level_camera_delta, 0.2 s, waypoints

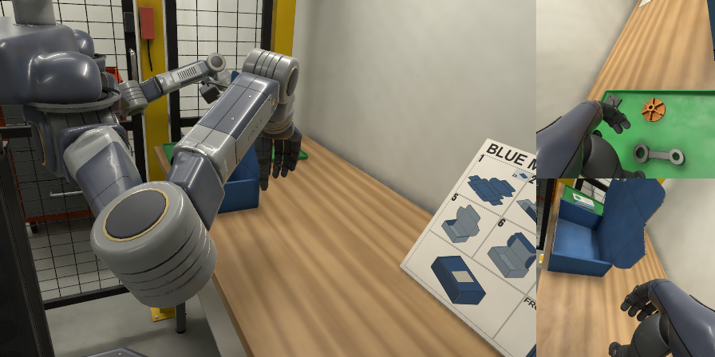R 15 297 682, 0 100 0, 20 0 98, 46, tips 14 17 124, 21 78 125, 4 77 125, -13 77 122, -27 80 109. L -71 397 1298, 1 100 0, -92 1 39, 61, tips 15 -8 125, 23 -84 125, 6 -84 125, -10 -40 66, -21 -39 59. Base. Camera 1321, 2 40 91, 100 -6 0

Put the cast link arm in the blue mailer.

R500500500500500500499t500500500i500500500m499500500l500500500 L508505503500507501494t500496500i500502500m500503500r500500500l500500500 B500500500
